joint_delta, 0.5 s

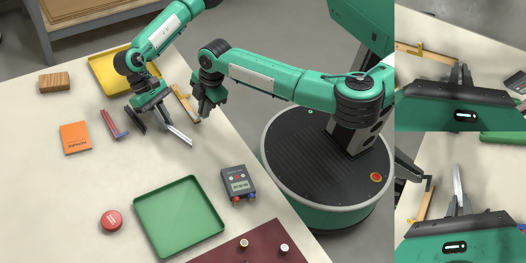R joints 68 18 -67 47 -76 82 -87, 737 -86 19, -19 62 -76, 95 30 1, 12. L joints 89 8 -102 79 -95 76 -103, 632 -50 50, 11 0 -99, -7 100 -1, 9. Torso joints 588. Camera 1124 644 1036, -35 -51 -79, -85 53 3

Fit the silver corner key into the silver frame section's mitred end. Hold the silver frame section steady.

R500499500498500500499488 L499582493526495498545491
